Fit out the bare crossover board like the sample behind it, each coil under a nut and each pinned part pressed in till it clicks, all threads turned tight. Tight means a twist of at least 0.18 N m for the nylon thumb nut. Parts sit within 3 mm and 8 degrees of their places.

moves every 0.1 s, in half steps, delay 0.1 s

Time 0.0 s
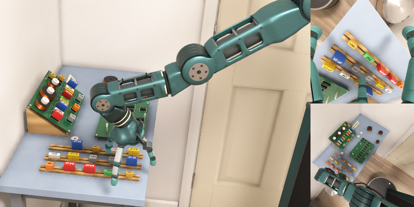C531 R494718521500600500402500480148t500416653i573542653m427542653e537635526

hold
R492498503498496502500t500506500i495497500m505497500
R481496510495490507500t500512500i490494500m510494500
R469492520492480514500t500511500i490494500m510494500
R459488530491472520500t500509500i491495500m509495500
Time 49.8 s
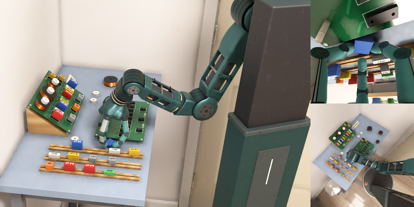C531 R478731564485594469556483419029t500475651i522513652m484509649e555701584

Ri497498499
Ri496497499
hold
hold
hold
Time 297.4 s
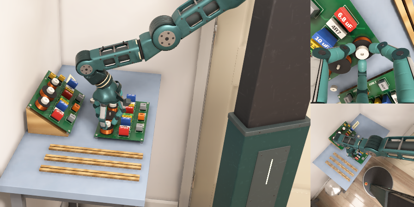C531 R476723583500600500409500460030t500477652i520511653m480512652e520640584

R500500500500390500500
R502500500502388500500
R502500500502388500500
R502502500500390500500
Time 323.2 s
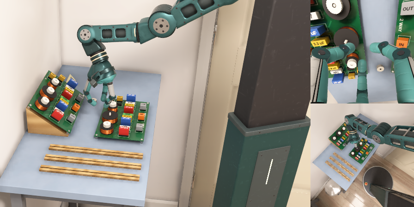C531 R468716605497600500421498561032t500476652i521512653m479512652e518636604

R490500532508402511500
R490500532509402504500
R488500533512402500500
R488502535511404496500
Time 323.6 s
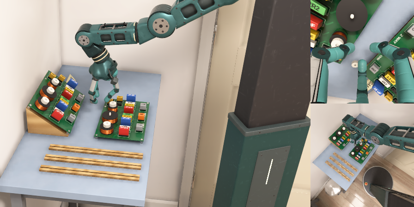C531 R466716612489599501401490493032t500476652i521512653m479512652e517636602

R488502533509404492500
R488500533506402489500
R488500535503402485500
R488502535502402487500
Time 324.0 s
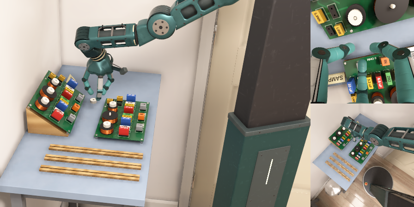C531 R464716619494600500430496428032t500476652i521512653m479512652e517636600

R488502535501404496500
R492502534500404500500
R492500534500402502500
R490500534500402502500
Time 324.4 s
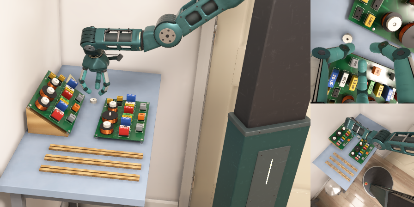C531 R461716627500600499495499400032t500476652i521512653m479512652e525645601

R490502532500404502500
R491514528502420502500
R494530521502442502500
R498536513500466500500
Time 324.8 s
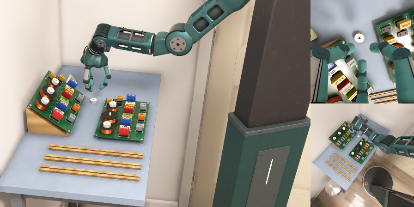C531 R459717634500600500559500420032t500476652i521512653m479512652e533652605

R501534504
R500522500
hold
hold
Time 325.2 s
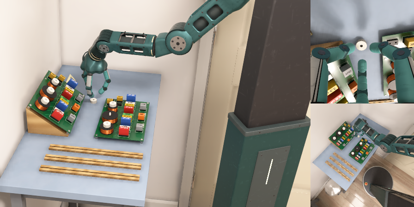C531 R459724635500600500571500430032t500476652i521512653m479512652e534652606

R500516500
R500534500
R500540500
R500534500
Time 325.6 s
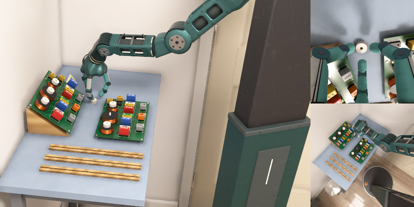C531 R459728635500600500571500429032t500476652i521512653m479512652e532651607

R500520500
hold
hold
R502502500t500503500i497498500m502499500
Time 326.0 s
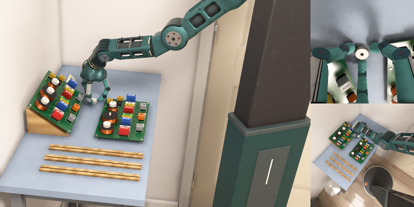C531 R459732635500600500571500429032t500476652i521512653m479512652e530649607

Rt500505500i495497500m504498500
Rt500505500
Rt500505500i495497500m504498500
Rt500504500i496498500m504498500
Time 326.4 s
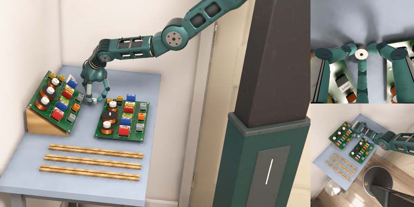C531 R459732635500600500571500429025t500480653i518510653m482511652e530649607

Rt500502499i497498499m503498499
Rt500507496i491495495m509494495
R500502500t500512494i486492491m515491491
Rt500513494i485491491m516491491
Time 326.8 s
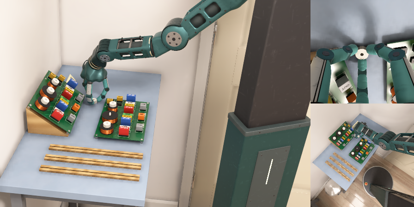C531 R459733635500600500571500429020t500482652i515509652m483510652e530649607

Ri486492492
Rt500508497i491495496m510494495
hold
R500498500i491495495
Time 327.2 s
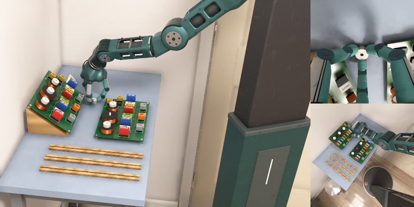C531 R459733635500600500571500429019t500482652i515509652m484509652e530649607

R500488500t500508496
R500480500
R500484500
hold
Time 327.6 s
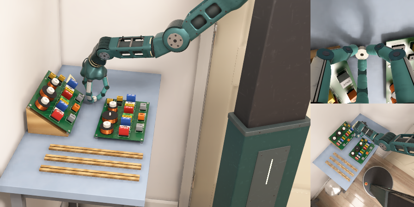C531 R459730635500600500571500429019t500482652i515509652m484509652e531650607

hold
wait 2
R500494500e500494500
R500488500e500488500
R500488500e500488500
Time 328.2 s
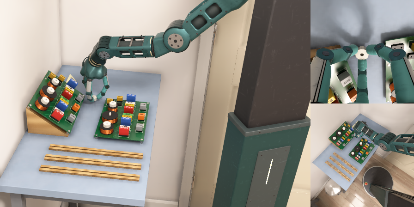C531 R459729635500600500571500429019t500482652i515509652m484509652e532650607

hold
hold
hold
hold
R502482500
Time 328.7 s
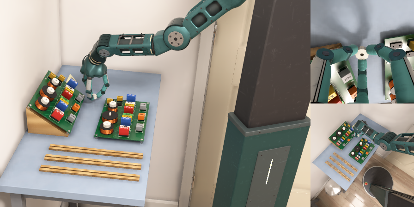C531 R459728635500600500571500429019t500482652i515509652m484509652e531648607

R504464497500498500500
R509454484500494500500
R520452464500488500500
R535470435500478500500t500509496i490494495m511492494
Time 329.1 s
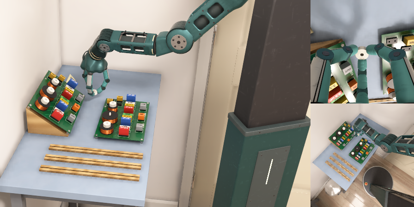C531 R460721634500600500572500431019t500482652i515509652m484509652e535651605

R547492412500470500500t500510495i489493494m512491493
R553502403500466498500t500511495i487492493m514490492
R553502405500466498500t500512494m515490491
R547502414500470500500m515490492
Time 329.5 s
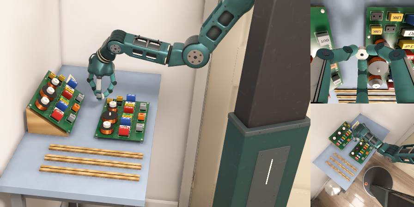C531 R468718617500600500584500446019t500482652i515509652m484509652e549660598

R537504428498476500500m515490492
R524510453498484500500m514490492
R514516475498490498500t500511495m515490492
Rm515490492
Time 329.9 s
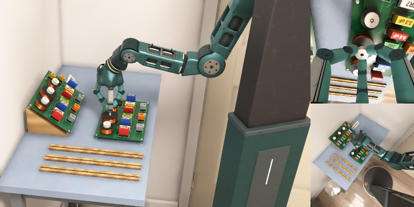C531 R477719601499600501593501463019t500483652i515509652m484509652e559665593

R502504498m515490492
Rm515490492
Rm514490492
R500500500m515490492
R500504500m515490491
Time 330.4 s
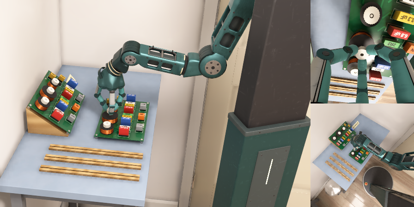C531 R477720600500600500594500465019t500482652i515509652m484509652e560665593

R498510500m515490491
R498512500m515490491
R500510500m514490492
R500508500m514490492
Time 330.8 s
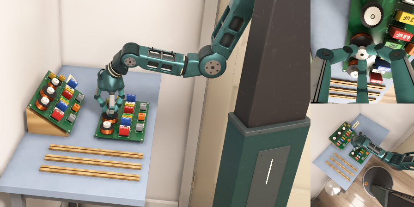C531 R477722600500600500594500465019t500482652i515509652m484509652e560665593

R500506500m514490492
Rm514490492
Rm514490492
Rm514490492
Rm514490492
R500502500500502500500m514490492
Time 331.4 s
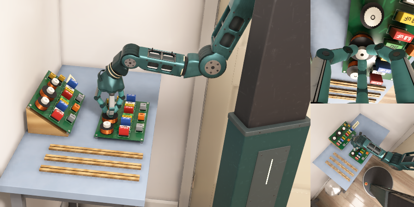C531 R477723600500600500593500465019t500482652i515509652m484509652e560665593

R500504500500516500500m514490492
R500506500500534500500m514490492
R502506500500564500500m513490492
R502506500502592498500i487493493m513490492
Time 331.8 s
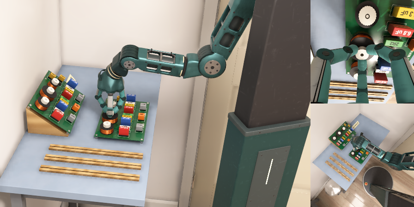C531 R477723600500600499586500448019t500482652i515508652m484509652e559664592

R500506500502606498500m513490492
R500504500500608500500t500510495i488493494m513490492
R500504500500608500500m513490493
R500504500500608498500m513490493
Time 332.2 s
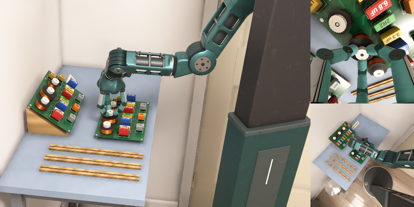C531 R477723600499600499526499403019t500482652i515509651m484509651e549661589

R498504500502608498500m513490493
R498504500502608498500m513490493
R498504500500608498500m513490493
R498504502500608498500m512490493
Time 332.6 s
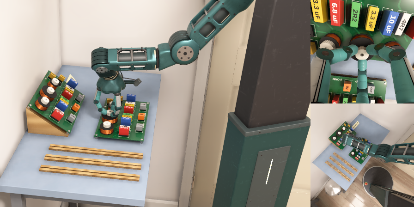C531 R477723600499600500450500414019t500482651i515509651m484509651e534652589

R498504502500608498500m512490493
R500504502500608500500m512490493
R500504502500610500500m512490493
R500504502498610498500m512490493
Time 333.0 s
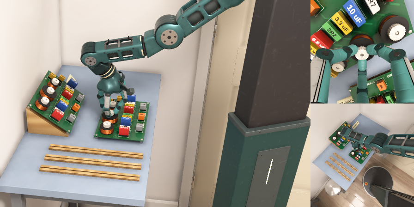C531 R477723600499600501403499475019t500482651i515509651m484509651e522641593

R500504502498608498500m512490493
R501502504500608500500m512490493
R501504504500608500500m512490493
R500504502498608500500i488492494m512490493
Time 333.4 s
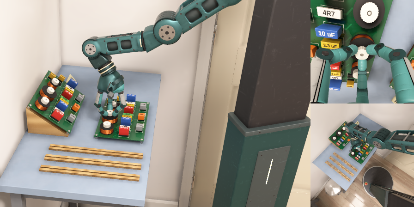C531 R477723600500600501415499552019t500482651i515509652m484509651e522640600

R500504502498610500500i488492494m512490493
R503504504498608500500i488492494m512490493
R502504502500608500500i488492494m512490493
R502504502500608500500i488492494m512490493
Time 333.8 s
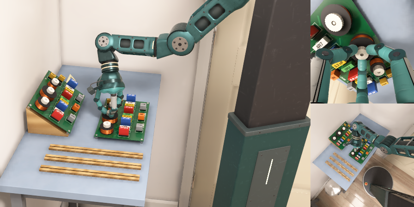C531 R477723600500600500478500597019t500482651i515509652m484509651e534651603

R502504502500608500500i488492494m512490493
R502504502498608502500i488492494m512490493
R502504502500608502500i488492494m512490493
R502504502500610500500t500508497i491494496m509492495
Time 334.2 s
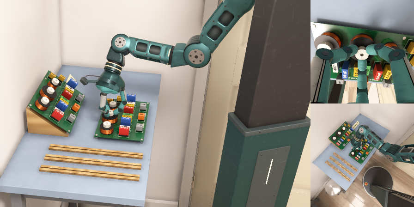C531 R477723600500600500554500584019t500482651i515508652m484509651e549660601

R502504500500608500500t500503499i497498499m503497499
R502504500500600502500t500499500i501500500m499500500
R502504500500564502500t500499500i501501500
R502504500500524502500t500498500i502501500m499501500
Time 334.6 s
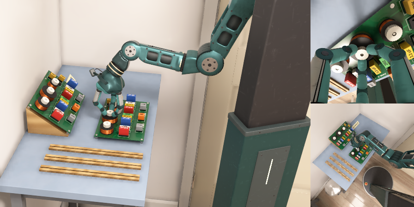C531 R477723600500600500596500526022t500481652i516509652m483510652e559664596

R500502500t500498500m498501500
hold
R500500500500498500500
R500498500500484500500
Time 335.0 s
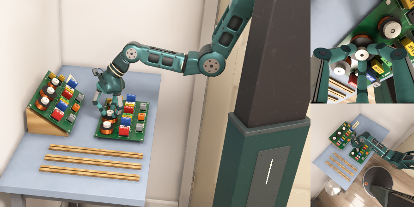C531 R477724600500600500598500522025t500478652i517510652m481511652e560665596

R500498500500466500500t500501500
R500498500500434500500i502501500
R500500500500404500500t500500499
R498500502500390500500
